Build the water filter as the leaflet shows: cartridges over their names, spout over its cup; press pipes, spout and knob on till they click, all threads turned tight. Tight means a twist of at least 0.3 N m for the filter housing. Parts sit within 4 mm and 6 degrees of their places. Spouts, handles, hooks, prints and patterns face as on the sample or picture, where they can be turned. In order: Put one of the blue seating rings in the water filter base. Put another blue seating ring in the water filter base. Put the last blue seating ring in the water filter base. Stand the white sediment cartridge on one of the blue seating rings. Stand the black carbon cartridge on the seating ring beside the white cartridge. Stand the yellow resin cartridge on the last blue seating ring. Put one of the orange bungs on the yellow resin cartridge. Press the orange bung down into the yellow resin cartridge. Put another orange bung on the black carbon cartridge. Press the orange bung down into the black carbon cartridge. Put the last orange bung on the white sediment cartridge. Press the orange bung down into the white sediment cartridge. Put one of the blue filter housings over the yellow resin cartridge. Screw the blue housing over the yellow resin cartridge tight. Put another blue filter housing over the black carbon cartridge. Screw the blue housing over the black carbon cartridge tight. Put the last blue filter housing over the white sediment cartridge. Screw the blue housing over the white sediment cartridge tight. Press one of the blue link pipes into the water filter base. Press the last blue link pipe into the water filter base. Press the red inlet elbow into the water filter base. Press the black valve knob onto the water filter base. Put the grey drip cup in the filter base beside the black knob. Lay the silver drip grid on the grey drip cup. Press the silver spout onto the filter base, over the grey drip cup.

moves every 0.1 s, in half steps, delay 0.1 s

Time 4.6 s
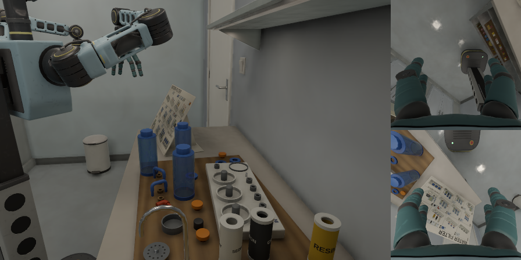C518 R429522524500600500416500555112t519434631i519566631m481566631r481434631e471481462 L351533588500600500584500445112t519566631i519434631m481434631r481566631e288469545

R555532441500506500500t500504500i500496500m500496500r500504500
R561542433500510500500t500509503i500486504m500486504r500514504
R564548430500510500500t500502499i500499499m500499499r500500499
R564552430500510500500t500502498i500499498m500499498r500501498e534536414
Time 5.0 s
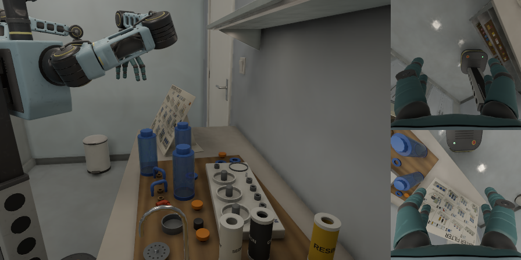C518 R436526517500600500418500557104t519440632i519559633m481559633r481441633e477485453 L351533588500600500584500445112t519566631i519434631m481434631r481566631e288469545

R565554429500510500500t500500498
R566558428499510499500t500502499i500500498m500500498r500500498
R566560428499510499500t500505500i500497499m500497499r500503499
R566562428499510499500t500505500i500495500m500495500r500505500
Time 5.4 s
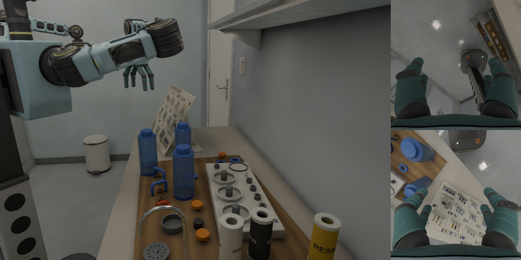C518 R446535506500600501421499562100t519442631i519558631m481558631r481442631e482491439 L351532588500600500584500445112t519566631i519434631m481434631r481566631e288469545

R564562430500510500500t500505500i500495500m500495500r500505500
R564562430500510500500t500505500i500494500m500494500r500505500
R562562432499510499500t500505500i500495500m500495500r500505500
R562562432499510499500t500505501i500493501m500493501r500507501
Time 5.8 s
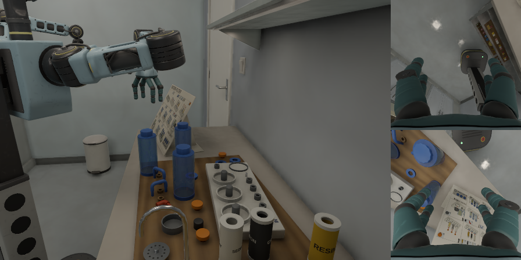C518 R457545495500600501425499566088t519448631i519553631m481553631r481447631e483499423 L352532588500600500584500445112t519566631i519434631m481434631r481566631e288469545

R559564432499510499500t500516500i500475500m500475500r500525500
R559566432499510499500t500505500i500495500m500495500r500505500
R559568432499510499500t500502499i500498499m500498499r500503499
R559568432499510499500t500499499i500503499m500503499r500497499
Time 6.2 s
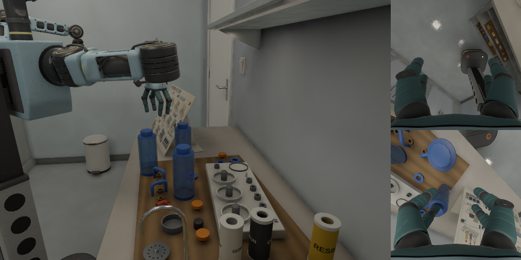C518 R467555485500600501428499570061t519460631i519537632m481537632r481462632e480506409 L352532588500600500584500445112t519566631i519434631m481434631r481566631e288469545

R561570433499510499500t500501500
R561572433499510499500t500505500i500496500m500496500r500504500
R562574434499510499500t500509500i500487499m500487499r500513499
R560574436499510499500t500505500i500495500m500495500r500505500e465518451
